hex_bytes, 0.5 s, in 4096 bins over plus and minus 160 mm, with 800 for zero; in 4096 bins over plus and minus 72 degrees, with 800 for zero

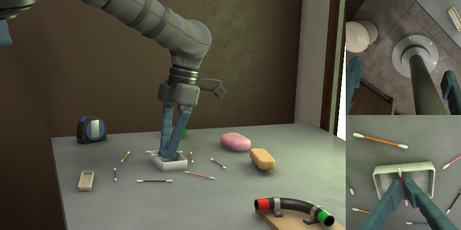R -7 376 1172, -18 98 -9, 42 0 -91, 0. L -372 116 1087, 0 100 0, 74 0 -67, 124. Camera 405, 0 24 97, 100 -1 0

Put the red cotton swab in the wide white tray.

7E28077547D783255EFF0800800800800800800000
